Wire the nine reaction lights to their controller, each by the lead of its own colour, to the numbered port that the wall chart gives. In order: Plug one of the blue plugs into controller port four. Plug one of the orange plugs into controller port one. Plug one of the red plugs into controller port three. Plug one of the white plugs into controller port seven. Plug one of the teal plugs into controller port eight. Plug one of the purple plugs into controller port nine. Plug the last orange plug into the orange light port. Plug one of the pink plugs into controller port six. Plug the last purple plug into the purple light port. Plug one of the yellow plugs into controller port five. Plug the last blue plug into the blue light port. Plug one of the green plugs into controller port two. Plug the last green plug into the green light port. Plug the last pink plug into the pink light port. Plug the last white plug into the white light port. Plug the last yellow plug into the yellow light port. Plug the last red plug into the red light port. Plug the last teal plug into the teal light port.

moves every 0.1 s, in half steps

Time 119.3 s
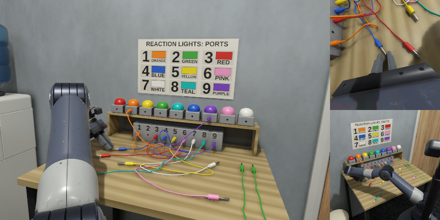C511 R445590463567573486480500402016e434527394

R501496498500500500510
R498482499
R497468498500496500500
R501470498501476503500
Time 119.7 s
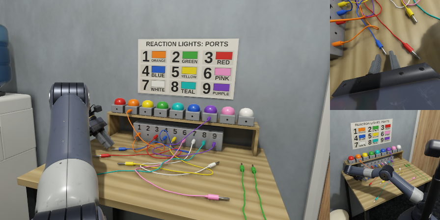C511 R444587463567573486480499402026e434526393

R506478499499456504500
R508484498498446503500
R509490501498440503500
R511490502498436503500
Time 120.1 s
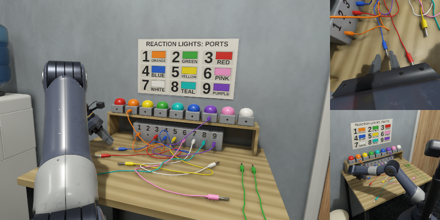C511 R445583464566575511520498402026e437511382

R509490501498438506500
R508490498498436506500
R507490497499438504500
R506490499498438503500
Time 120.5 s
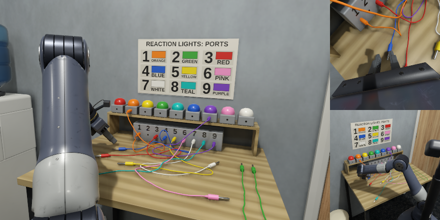C511 R447581464551577538563497422026e444498370

R506490499497436505500
R506492499497438505500
R504494498498436506500
R502498497499438504500
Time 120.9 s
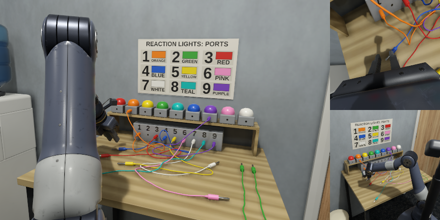C511 R447580464525580555592499461026e452491360

R502498497499438504500
R503498499501442503500
R503496499503448502500
R500498500503452502500
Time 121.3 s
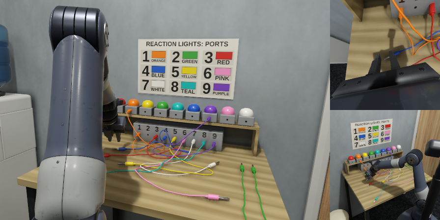C511 R448580464498579561600501502026e458488356

R502498501503452502500
R503500499503452502500
R501500498503446502500
R501500498503440502500
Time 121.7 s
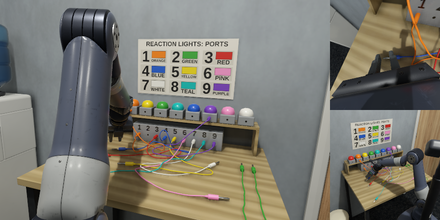C511 R449580464475578557593502538026e463489358

R501502498505436503500
R504502498505434503500
R505502496505436503500
R506502494505436503500
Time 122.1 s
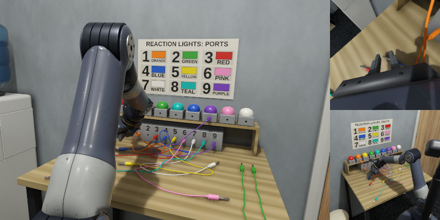C511 R449581463449576540564502577026e469494366

R506504494505438503500
R509504494503440502500
R507502493503450502500
R506502494503466502500
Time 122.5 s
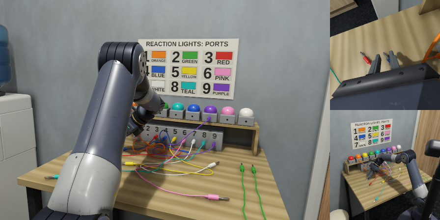C511 R451582463435574517526501597026e474502377

R502500497502482501500
hold
R499498497
hold
hold
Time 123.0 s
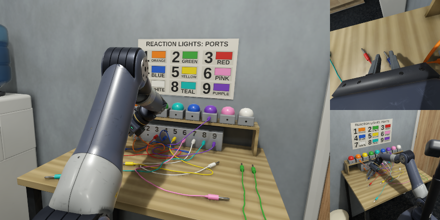C511 R451582462433574512518500598026e475504379

R506500499500494500500
R513504502500486500500
R518510505500480500500
R521512504500476500500
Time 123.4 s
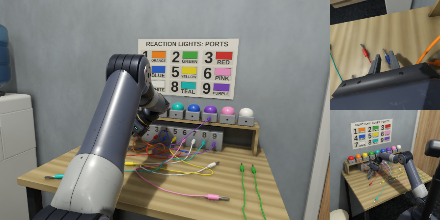C511 R453583463433574506509501600026e476507382

R517518504500482500500
R509524501
R503524499
R501522498500500500474
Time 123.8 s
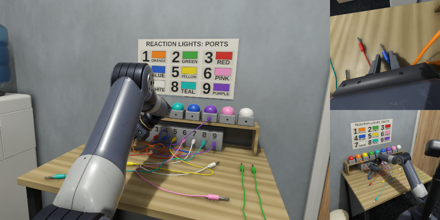C511 R456589464432574500501501600026e478512387

R499514497
hold
hold
hold
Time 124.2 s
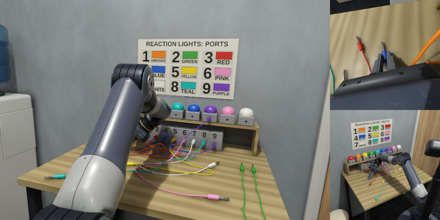C511 R456590464432574500501501600013e478513387

R501488498
R501472498
R507454500500504500500
R518440502500512500500
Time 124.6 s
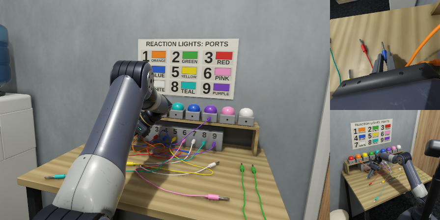C511 R457583464432574502503501600013e478511386

R527442506501528496500
R533454508499546487500
R542460509497556486500
R548456511497560491500
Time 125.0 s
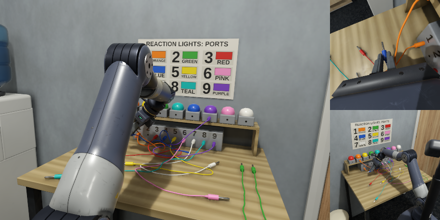C511 R465573466443579523538500593013e477502376

R553456511499560497500
R557454509502560501500
R562458505506558506500
R563464503511558509500
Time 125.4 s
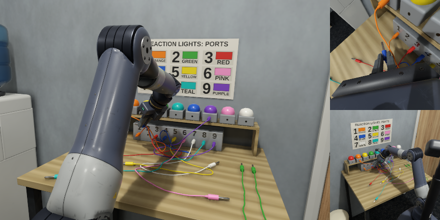C511 R477564469457576548574500567013e477494365

R568468499510560507500
R571474494503558502500
R579478493502560501500
R583480491500562500500
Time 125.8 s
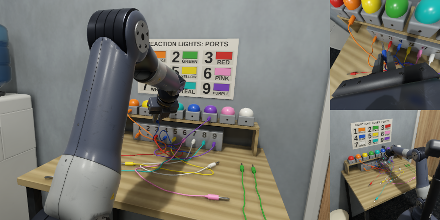C511 R494559468481574565596501527013e476489355

R583480488499560497500
R582480485499560497500
R579482486500560500500
R571486487500558500500
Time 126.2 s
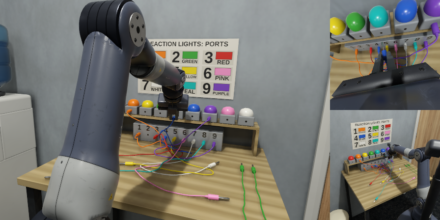C511 R509555465508574567599500488013e475487350

R567492494498540499500
R565496500498518499500
R558504503500506500500
R543504504
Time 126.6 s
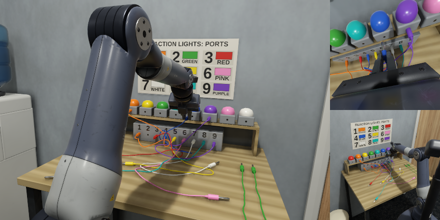C511 R524555465520574564595500470013e477488352

R524504504
R509500501
hold
hold
R501498503501500498500
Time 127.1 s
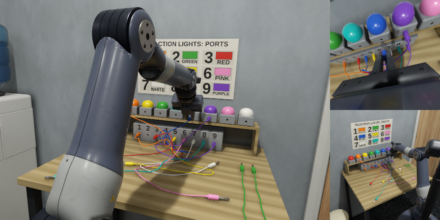C511 R526555466520574564595500470013e479489354

R503498507504500498500
R504500512
R506500516
R507498522
